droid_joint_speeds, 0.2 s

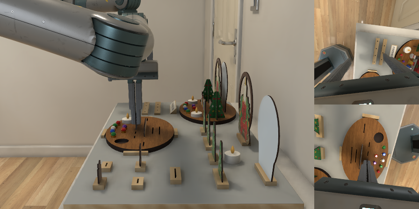R joints 68 30 -77 103 -108 96 5, 578 -123 55, 0 0 -100, -91 42 0, 2. L joints 83 27 -85 91 -96 92 -37, 649 122 136, 0 0 -100, 98 -17 0, 128. Torso joints 714. Camera 247 -1041 343, 39 89 -24, 92 -40 -2

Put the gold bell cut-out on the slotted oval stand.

[0.02, 0.01, 0.01, 0.02, 0.02, 0.02, 0.01, 1.00, 0.00, 0.00, 0.00, 0.00, 0.00, 0.00, 0.00, 0.00, -0.001]
